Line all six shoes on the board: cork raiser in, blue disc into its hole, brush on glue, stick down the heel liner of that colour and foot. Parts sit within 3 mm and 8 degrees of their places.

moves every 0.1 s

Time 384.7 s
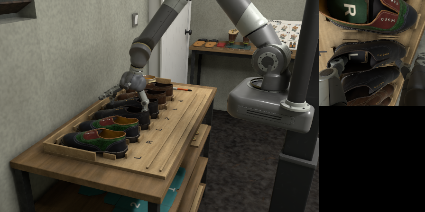C523 R467642565477597508408476532139t500418676i530623659m500580679r470625657e547500549

hold
hold
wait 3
R494492502
R489483503t500495500m500505500
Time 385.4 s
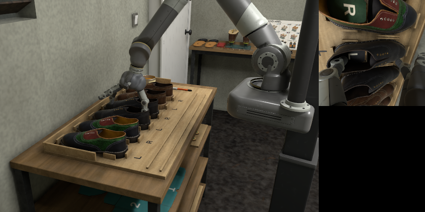C523 R466641565477597508408476532139t500418676i530623659m500580679r470625657e547500549

R489474502t500490500m500510499
R491470499m500509500
R494474496500500499500m500505500
R494481492t500498500
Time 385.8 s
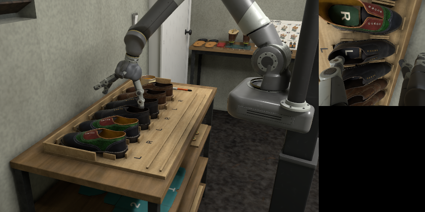C523 R462629565477597508408476532152t500408676i530623659m500591678r470625657e551496548

R490490482499500498500
R483496470498500497500
R478506460498500496500
R476514457499500495500
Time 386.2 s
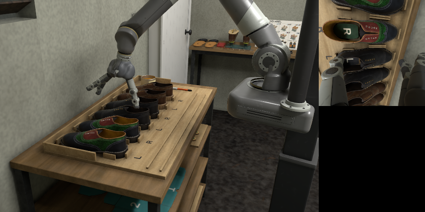C523 R455627553482598506407481532152t500407676i530623659m500591678r470625657e546498543

R479519459499500496500
R485522464499500497500
R498525476
R507527488
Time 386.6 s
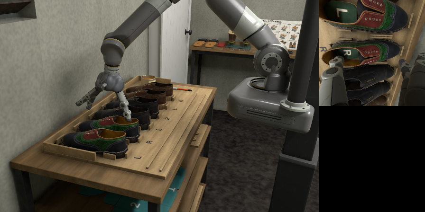C523 R449637538487599505407486533152t500407676i530623659m500591678r470625657e535506537

R509523496500500500500
R506516499e496506504
R503509499
R501503500
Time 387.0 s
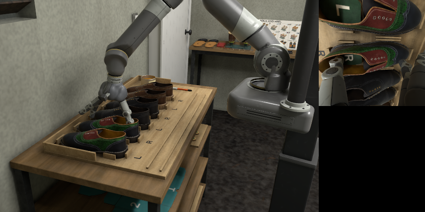C523 R452645536487599505407486533152t500407676i530623659m500591678r470625657e533508538

hold
hold
hold
R500501500
R500502500
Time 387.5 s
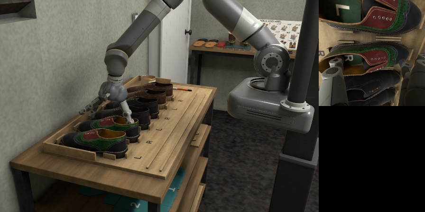C523 R452645536487599505407486533152t500407676i530623659m500591678r470625657e533509538

R500503500
R500503500
R501502500
R502501499
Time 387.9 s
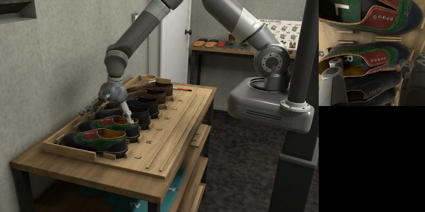C523 R452646536487599505407486533152t500407676i530623659m500591678r470625657e532509538

hold
R502501499
hold
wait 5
R499501501
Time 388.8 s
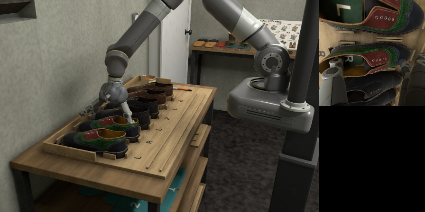C523 R452646536488599505406487533152t500407676i530623659m500591678r470625657e532509538

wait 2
R499501500500500501500t500501500
hold
R499501501
hold
Rt500502501
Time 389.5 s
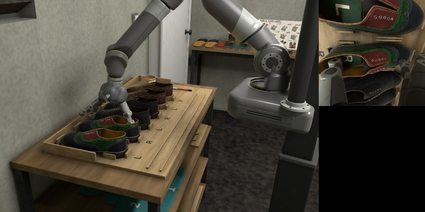C523 R452646536487599504406487533152t500406675i530623659m500591678r470625657e532509538

hold
Rt500503501
hold
hold
hold
Rt500502501
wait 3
R500501500
hold
R501500500t500502502
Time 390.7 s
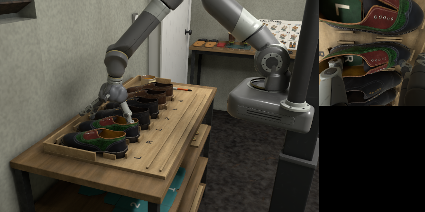C523 R452646536488599504406487533152t500407676i530623659m500591678r470625657e532509538

hold
hold
Rt500501500
hold
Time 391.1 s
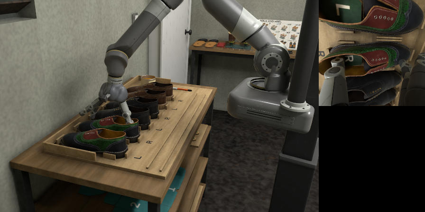C523 R452646536488599504407487533152t500409677i530623659m500591678r470625657e532509538

hold
Rt500500499
R500501500
Rt500499500
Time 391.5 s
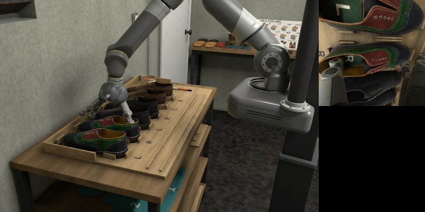C523 R452646536487599504407487533152t500408676i530623659m500591678r470625657e532509538

hold
hold
hold
R501501499
hold
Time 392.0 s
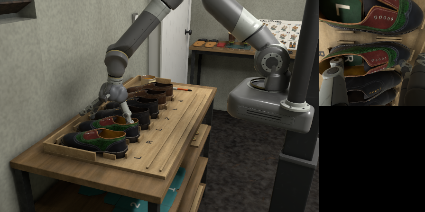C523 R452646536487599504407487533152t500408676i530623659m500591678r470625657e532509538

hold
R501501500t500500499
hold
hold
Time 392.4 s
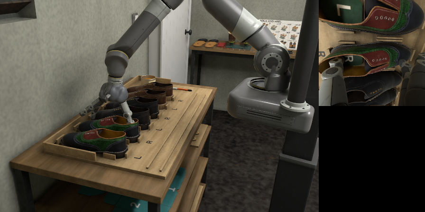C523 R453646536487599504406487533152t500408676i530623659m500591678r470625657e533509538

hold
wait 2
R499500501
R499499501
R500497500t500500501
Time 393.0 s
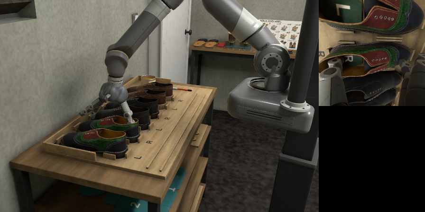C523 R452646536487599504407487533152t500407675i530623659m500591678r470625657e533509538

R500496500
R500497500
hold
R500499500
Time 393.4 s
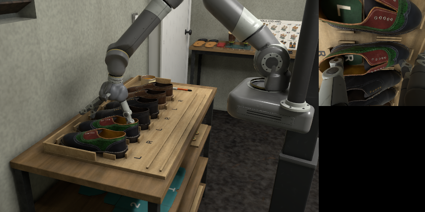C523 R452645536487599505407486533152t500407676i530623659m500591678r470625657e533508538

hold
hold
hold
R497490501
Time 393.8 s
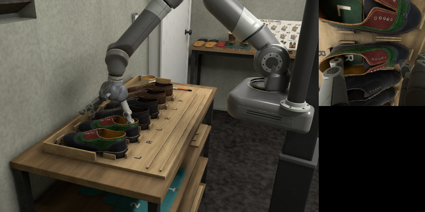C523 R452644536487599505407486533152t500407676i530623659m500591678r470625657e533508538

R493479502
R488473500
R485474497
R486478493
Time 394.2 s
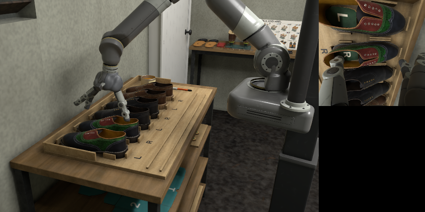C523 R447633536487599505407486533152t500407676i530623659m500591678r470625657e535506537

R492484488
R493487481
R491488475
R491492475
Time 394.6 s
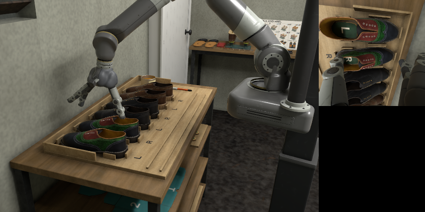C523 R443627527487599505407486533152t500407676i530623659m500591678r470625657e535505533

R493497478
R493502477
R490504473
R491507475
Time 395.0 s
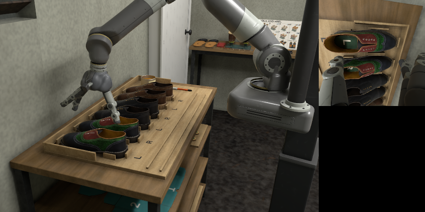C523 R439628516487599505407486533152t500407676i530623659m500591678r470625657e532507528

R494511480
R498516483
R500520485
R505525488
